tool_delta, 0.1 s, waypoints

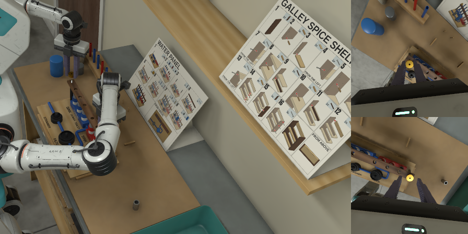R -58 1264 1165, 1 100 -1, 70 -1 -72, 53. L -239 1266 1491, 0 100 0, 96 0 -28, 25. Base. Camera 1452, 11 69 71, 99 -15 0

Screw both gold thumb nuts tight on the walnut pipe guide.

R500499499500500502500 L500500508500500500475 B500500500
